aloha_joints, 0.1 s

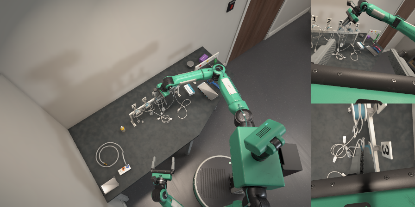R joints 78 74 -77 93 -98 67 -22, 646 -522 1096, 41 6 -91, 61 -76 23, 3. L joints 43 17 -19 103 -76 74 -25, 572 16 1267, -7 -99 -7, -96 5 26, 110. Torso joints 741. Camera 524 325 2578, 8 -47 -88, -100 -6 -6
[0.749, 0.291, -0.338, 1.792, -1.332, 1.289, -0.442, 1.00, 1.364, 1.293, -1.347, 1.619, -1.708, 1.170, -0.385, 0.03, 0.741]

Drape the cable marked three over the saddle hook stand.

[0.749, 0.292, -0.338, 1.793, -1.331, 1.289, -0.442, 1.00, 1.348, 1.283, -1.349, 1.579, -1.706, 1.146, -0.415, 0.04, 0.741]
